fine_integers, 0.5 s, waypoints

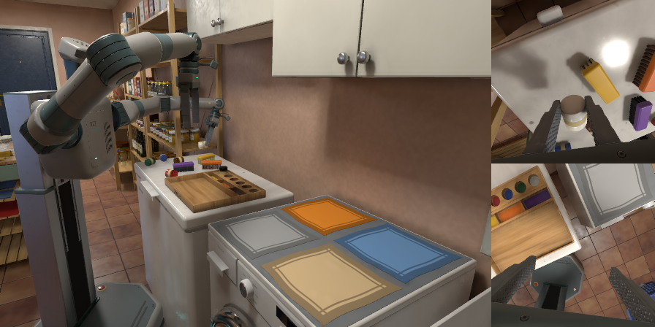R 513 -94 347, 0 0 -100, 0 -100 0, 128. L 409 703 99, -28 -28 -92, 38 -91 16, 41. Base. Camera 771 -1190 505, -6 96 -27, 100 6 0
51332,-9443,34740,31397,-4,-48,12800,40938,70312,9858,28215,5197,-4876,4106,0,0,0

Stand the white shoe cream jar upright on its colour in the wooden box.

51317,-9440,34752,31408,-3,-22,12800,50771,51598,10484,26831,-57,394,3617,7,-1,-1
